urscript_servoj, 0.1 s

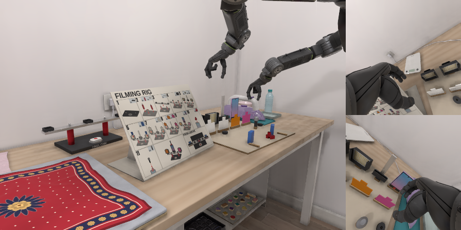R joints 64 46 -93 98 30 -62 82, 555 -199 170, -1 0 -100, 99 -16 -1, 40, tips 13 14 104, 20 67 105, 5 67 105, -8 34 54, -18 33 49. L joints 101 33 -118 103 55 -69 101, 569 136 302, -1 -1 -100, -95 -31 1, 45, tips 12 -11 104, 20 -68 105, 6 -68 105, -8 -34 55, -18 -33 50. Torso joints 872. Base. Camera -80 995 356, 72 -66 -22, -67 -74 1
servoj([1.1170, 0.7950, -1.6158, 1.7154, 0.5176, -1.0749, 1.4259]) # right
rq_move(128) # right
set_thumb([0.013, 0.014, 0.104]) # right
set_index([0.020, 0.067, 0.105]) # right
set_middle([0.005, 0.067, 0.105]) # right
set_ring([-0.008, 0.034, 0.054]) # right
set_little([-0.018, 0.033, 0.049]) # right
servoj([1.7690, 0.5768, -2.0561, 1.8055, 0.9601, -1.2008, 1.7634]) # left
rq_move(114) # left
set_thumb([0.012, -0.011, 0.104]) # left
set_index([0.020, -0.068, 0.105]) # left
set_middle([0.006, -0.068, 0.105]) # left
set_ring([-0.008, -0.034, 0.055]) # left
set_little([-0.018, -0.033, 0.050]) # left
set_torso([0.872])
set_base([0.000, 0.000, 0.0000])

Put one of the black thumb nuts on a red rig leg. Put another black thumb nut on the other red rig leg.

servoj([0.9943, 0.7917, -1.6434, 1.6504, 0.3677, -1.0374, 1.5835]) # right
rq_move(113) # right
set_thumb([0.013, 0.011, 0.104]) # right
set_index([0.020, 0.068, 0.105]) # right
set_middle([0.005, 0.068, 0.105]) # right
set_ring([-0.008, 0.034, 0.056]) # right
set_little([-0.018, 0.033, 0.050]) # right
servoj([1.6232, 0.4313, -2.0810, 1.6858, 0.8773, -1.2502, 1.9677]) # left
rq_move(113) # left
set_index([0.020, -0.069, 0.105]) # left
set_middle([0.005, -0.069, 0.105]) # left
set_little([-0.018, -0.033, 0.049]) # left
set_base([0.000, 0.000, 0.0001])
